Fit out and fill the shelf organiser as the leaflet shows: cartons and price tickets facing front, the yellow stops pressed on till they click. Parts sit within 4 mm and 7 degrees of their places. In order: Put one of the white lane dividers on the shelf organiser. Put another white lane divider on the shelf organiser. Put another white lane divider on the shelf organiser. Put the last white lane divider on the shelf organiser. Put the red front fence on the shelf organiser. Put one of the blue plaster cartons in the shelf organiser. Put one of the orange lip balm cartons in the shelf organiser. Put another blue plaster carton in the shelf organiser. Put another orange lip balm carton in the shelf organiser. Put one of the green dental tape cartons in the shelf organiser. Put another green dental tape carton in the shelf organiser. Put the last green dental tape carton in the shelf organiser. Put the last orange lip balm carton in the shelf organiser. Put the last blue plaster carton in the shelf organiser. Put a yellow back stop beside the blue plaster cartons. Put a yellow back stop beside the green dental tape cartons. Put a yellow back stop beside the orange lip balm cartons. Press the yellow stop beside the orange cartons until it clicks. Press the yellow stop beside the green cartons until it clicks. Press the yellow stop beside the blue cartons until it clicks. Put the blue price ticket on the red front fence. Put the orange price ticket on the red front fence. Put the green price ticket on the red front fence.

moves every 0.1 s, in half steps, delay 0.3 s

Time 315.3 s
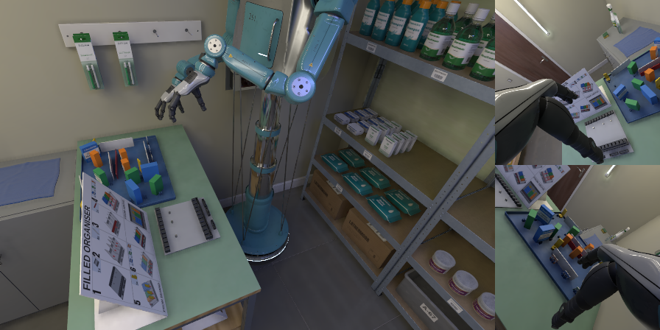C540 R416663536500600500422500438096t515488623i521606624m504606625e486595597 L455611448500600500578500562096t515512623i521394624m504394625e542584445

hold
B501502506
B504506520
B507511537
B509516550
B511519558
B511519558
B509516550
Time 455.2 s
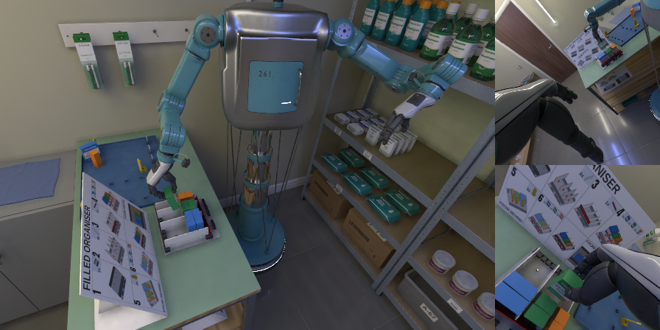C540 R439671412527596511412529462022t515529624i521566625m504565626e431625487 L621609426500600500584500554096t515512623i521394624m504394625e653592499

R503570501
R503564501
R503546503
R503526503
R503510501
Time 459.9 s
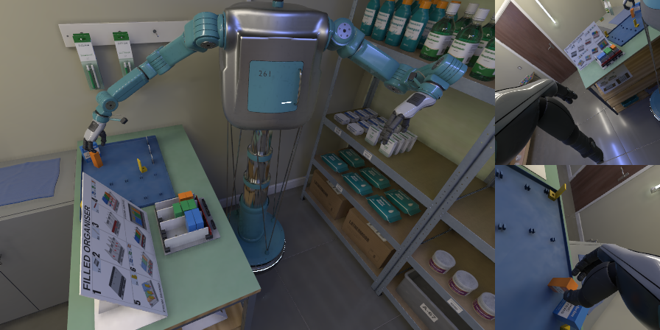C540 R340684492479594527448512416031t515524625i521570625m504570626e413600535 L621609426500600500584500554096t515512623i521394624m504394625e653591499

hold
hold
R497518497501500502500t500498500i500501500m500501500
R493534494t500497500i500502500m500502500
R495538494
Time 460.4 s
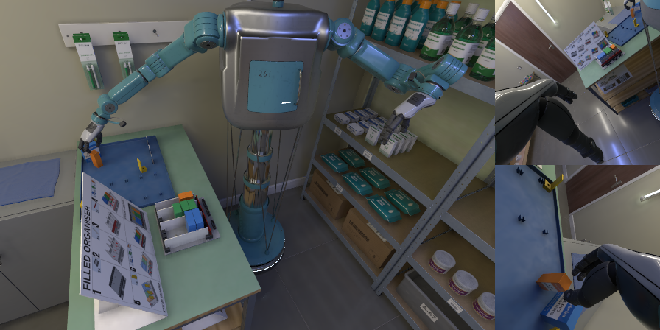C540 R335687493472593524449507414031t515524625i521570625m504570626e413602532 L621609426500600500584500554096t515512623i521394624m504394625e653591499

R497534499
R500522500
hold
R500500500
hold
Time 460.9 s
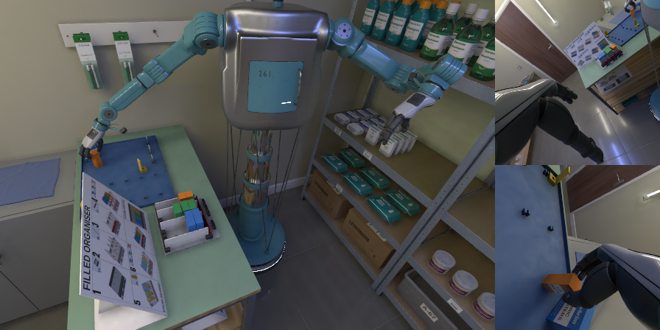C540 R334695492471592525449507414036t515521625i521572626m504572626e412606525 L621609426500600500584500554096t515512623i521394624m504394625e653591499

Rt500505500i500497500m500496500
Rt500507500i500494500m500494500
Rm500494500
Rt500506500i500494500m500494500
Rt500505500i500494500m500493500
Rt500502499i500499499m500498499
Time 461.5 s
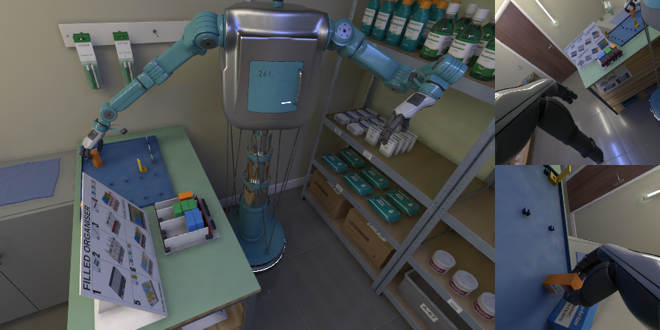C540 R334695492471592525449507414027t515526625i521568626m504568626e412606524 L621609426500600500584500554096t515512623i521394624m504394625e653591499

Rt501506498i500497499m500498498
Rt501511497i500496498m500498498
Rt501512496i500494498m500496498
Rt501511497i500493498
hold
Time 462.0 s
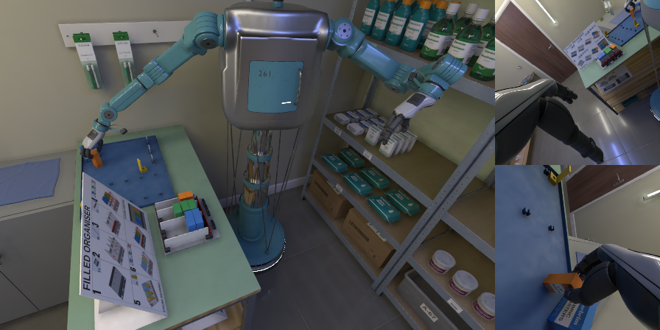C540 R334695492471592525449507414023t515527625i521565625m504565626e412606524 L621609426500600500584500554096t515512623i521394624m504394625e653591499

hold
R500490500t500510498
R500474500
R503444497500502500500
R513416490501504497500
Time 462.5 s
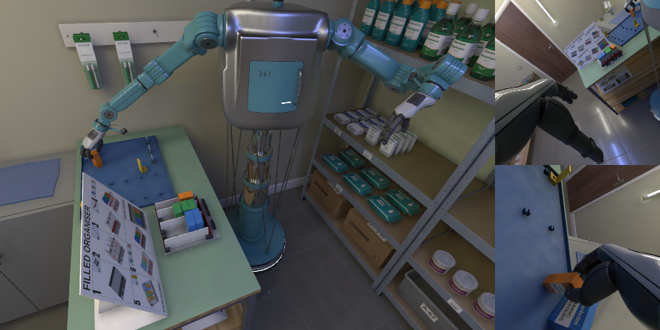C540 R334695492471592525449507414021t515529624i521565625m504565625e412606524 L621609426500600500584500554096t515512623i521394624m504394625e653591499

R535408471507510492500e513474553
R557414450513516490500e521504528
R573432434516522486500e519526498
R586454424517526484500
R595474420517528484500
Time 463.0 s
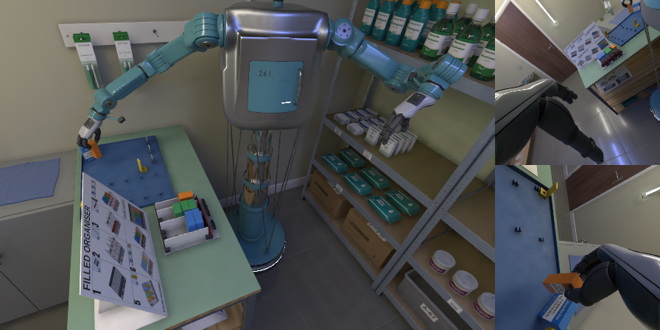C540 R340677488475592529445512417022t515528624i521565625m504565625e413599535 L621609426500600500584500554096t515512623i521394624m504394625e653591499

R601484417515526484500
R604490420511524486500
R604490420509524487500
R605490422508522488500e489520432
R606490424507520490500e493518431
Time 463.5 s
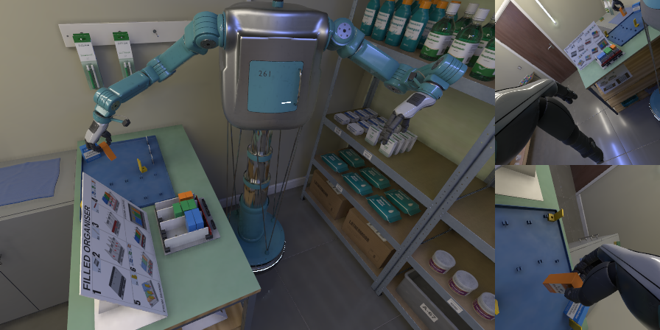C540 R364667468495589545430530435022t515528624i521565625m504565625e414606529 L621609426500600500584500554096t515512623i521394624m504394625e653591499

R608490427504518494500e505524428
R608490427503518497500
R608488429500516500500
R609490431499516503500
R608494434498514505500
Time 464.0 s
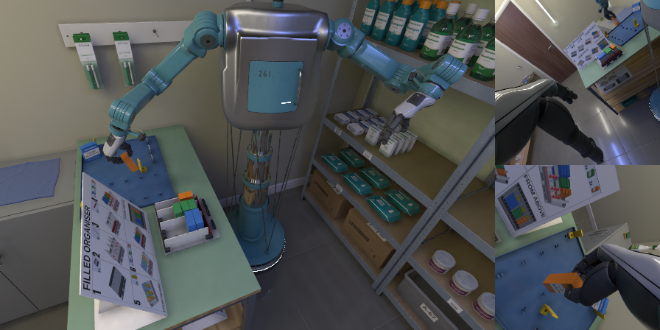C540 R393664448511586549422538451022t515528624i521565625m504565625e414612511 L621609426500600500584500554096t515512623i521394624m504394625e653591499

R607498436499510507500e511500418
R601510441498508510500e489476417
R588526452498510510500e497476420
R564538467498508505500e515494445
R536542482497504503500e522508475
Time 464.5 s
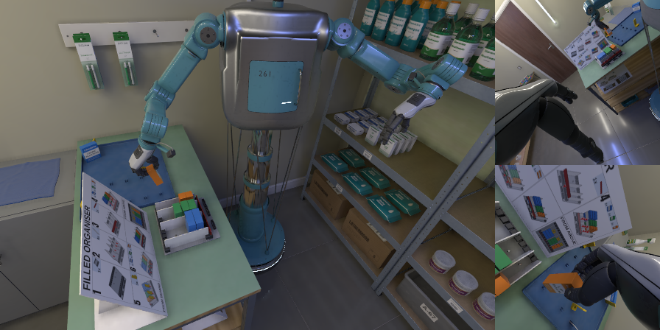C540 R422662430512588547414532460022t515528624i521565625m504565625e420619490 L621609426500600500584500554096t515512623i521394624m504394625e653591499

R515530493
R504512498
hold
hold
R501524502499498498500
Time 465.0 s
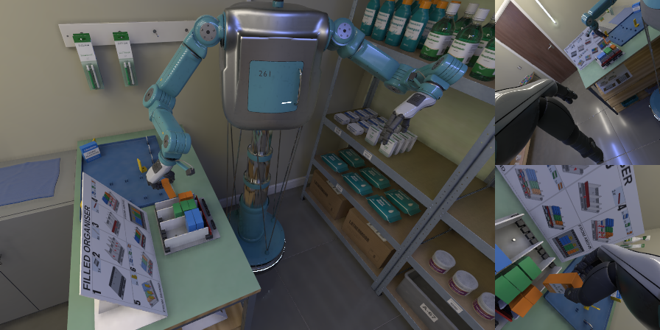C540 R434670423509589545411527464022t515528624i521565625m504565625e423617478 L621609426500600500584500554096t515512623i521394624m504394625e653591499

R502548504497496499500
R502564505497496499500
R501568502
R501568502
R503564501
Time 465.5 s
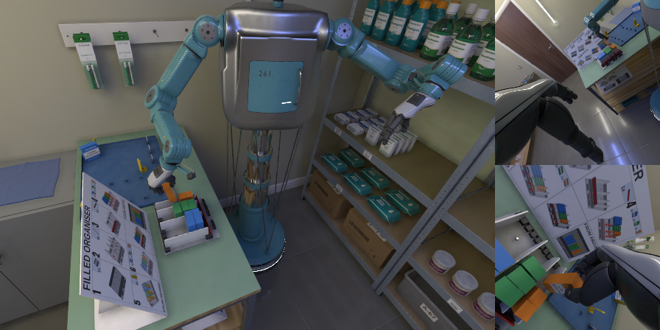C540 R434677423509589544412528462022t515528624i521565625m504565625e424618479 L621609426500600500584500554096t515512623i521394624m504394625e653591499

R504546500
R505526502
R503510501
hold
R500500500
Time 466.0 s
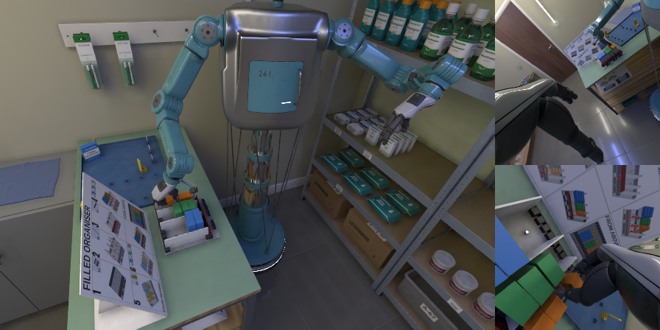C540 R435693424509589544412528462022t515528624i521565625m504565625e429622479 L621609426500600500584500554096t515512623i521394624m504394625e653591499

R500500500500498500500
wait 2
Rt500508498i499495499m501497499
Rt500503500i500498500m500499500
Rt500499500i500501500m500501500
Rt500499500i500501500
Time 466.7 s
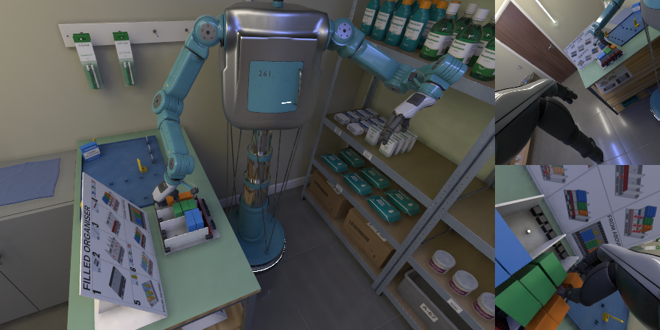C540 R435694424509589544412528461022t515528624i521565625m504565625e430622479 L621609426500600500584500554096t515512623i521394624m504394625e653591499

Rt500498500i500502500m500502500
Rt500498500i500503500m500503500
Rt500497500m500503500
Rm500503500
hold
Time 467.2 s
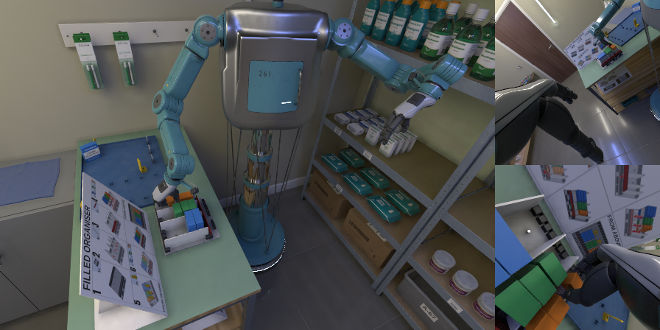C540 R435694424509589544412528461025t515526625i521567625m504566626e430622479 L621609426500600500584500554096t515512623i521394624m504394625e653591499

hold
Ri500501500
R500494500
R500488500
R500484500
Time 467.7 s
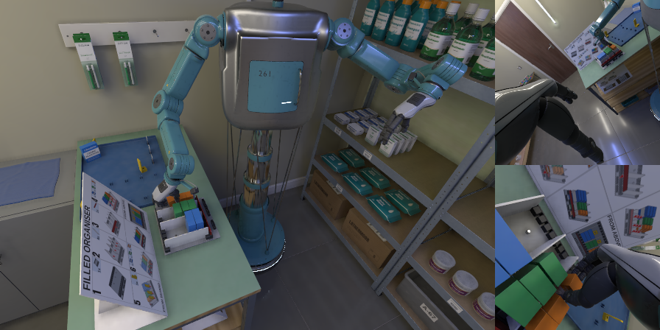C540 R435694424509589544412528461031t515523625i521569625m504570626e430622479 L621609426500600500584500554096t515512623i521394624m504394625e653591499

R500482500
R500474500
R500470500
R500480500
hold
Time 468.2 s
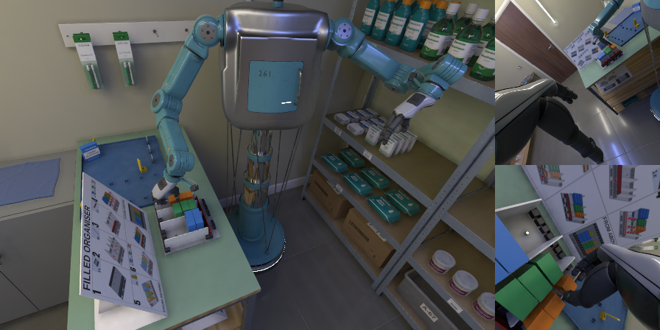C540 R435690424509589544412528461032t515523625i521570625m504570626e428622480 L621609426500600500584500554096t515512623i521394624m504394625e653591499

hold
R500500500
hold
hold
R485482507497506499500t500498500i500502500m500502500
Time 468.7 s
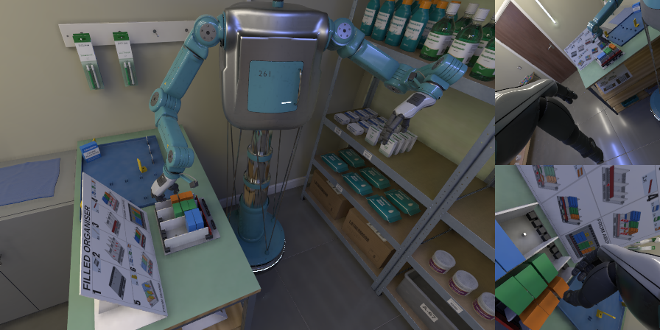C540 R435686424509589544412528461032t515523625i521570625m504570626e427621480 L621609426500600500584500554096t515512623i521394624m504394625e653591499

R466464517495512498500e462482524
R431460538488524499500e442470550
R401464553482534499500
R385464565480538500500
R382466569478540501500
R383466570479540503500
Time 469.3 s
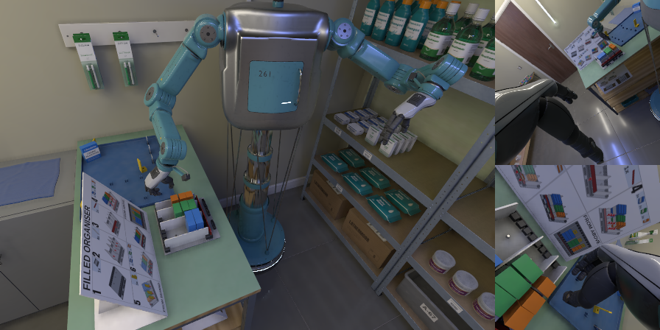C540 R428681428513591539409527468035t515522625i521572625m504572626e420617486 L621609426500600500584500554096t515512623i521394624m504394625e653592499

R384468574480538505500
R385468576481538506500
R386468578480538509500
R389468579481536511500
R390468582482536513500
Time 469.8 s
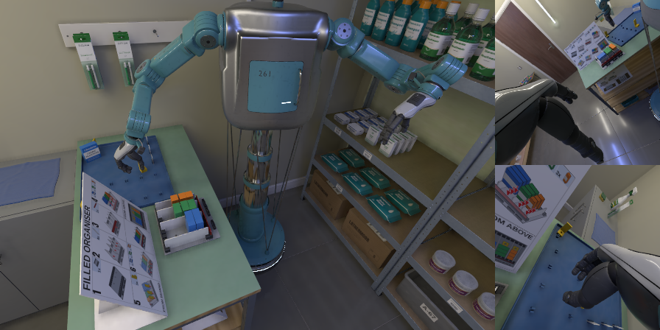C540 R397671446522597513403522498035t515522625i521572625m504572626e408605512 L621609426500600500584500554096t515512623i521394624m504394625e653591499

R393468583482534513500
R394468585482534515500e531506545
R396468586484532514500e529508535
R399470587484532514500
R399470587485530516500
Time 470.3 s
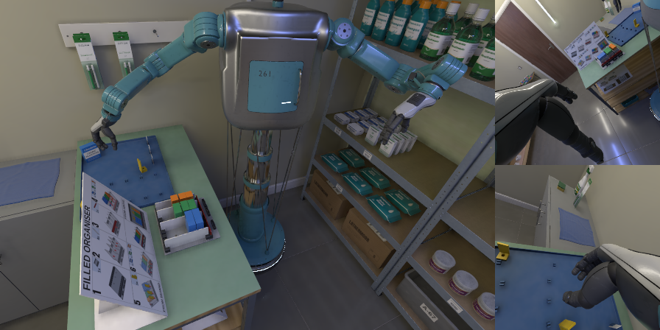C540 R367663466514598488405516527035t515522625i521572625m504572626e413601533 L621609426500600500584500554096t515512623i521394624m504394625e653591499

R402470588486530517500e516514506
R406472588487528519500
R415478584488526517500
R433492565492520512500
R454506545496514511500
